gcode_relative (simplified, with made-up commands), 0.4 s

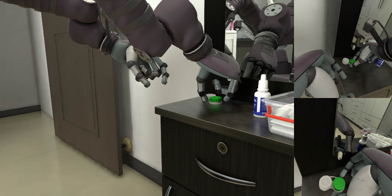R 745 -456 638, 38 21 -90, 51 -86 1, 21, tips 15 16 140, 15 69 141, 6 35 80, -8 32 70, -22 32 62. L 666 -324 684, -27 -67 -69, -93 37 0, 20, tips 15 -16 140, 15 -68 140, 7 -35 80, -9 -32 70, -22 -32 63. Camera 92 -680 789, 81 54 -21, 55 -84 -4

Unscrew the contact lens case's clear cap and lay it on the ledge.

T1 G91 G1 X0.7 Y-1.5 Z1.1 A0.0 B-0.4 C0.5 S12.6
T1 M100 (thumb) 0.5 5.7 0.2
T1 M100 (index) 0.0 -7.3 0.0
T2 G91 G1 X-0.1 Y-0.1 Z0.0 A0.0 B0.0 C0.0 S20.6
